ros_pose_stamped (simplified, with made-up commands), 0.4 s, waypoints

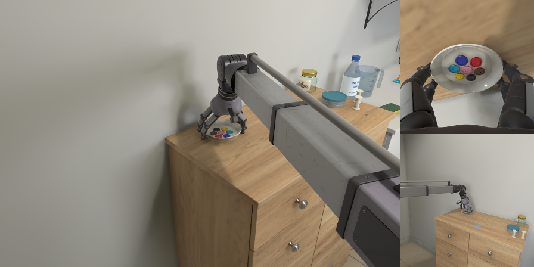R 648 -759 885, 20 -24 -95, 78 62 1, 117, tips 18 -66 146, 18 67 147, -18 68 147, -18 -69 147. Camera 333 133 1424, 35 -79 -51, -92 -39 -2
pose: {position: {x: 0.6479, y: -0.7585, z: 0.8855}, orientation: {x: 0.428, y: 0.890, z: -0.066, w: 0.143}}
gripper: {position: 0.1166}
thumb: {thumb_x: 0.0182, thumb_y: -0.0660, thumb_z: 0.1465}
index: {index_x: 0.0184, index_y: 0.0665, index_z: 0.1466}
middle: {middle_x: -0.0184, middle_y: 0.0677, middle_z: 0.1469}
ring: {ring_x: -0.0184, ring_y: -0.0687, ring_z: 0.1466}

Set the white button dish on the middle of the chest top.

pose: {position: {x: 0.6476, y: -0.7594, z: 0.8927}, orientation: {x: 0.428, y: 0.890, z: -0.064, w: 0.144}}
gripper: {position: 0.0998}
thumb: {thumb_x: 0.0183, thumb_y: -0.0568, thumb_z: 0.1490}
index: {index_x: 0.0184, index_y: 0.0523, index_z: 0.1500}
middle: {middle_x: -0.0184, middle_y: 0.0517, middle_z: 0.1499}
ring: {ring_x: -0.0184, ring_y: -0.0523, ring_z: 0.1505}
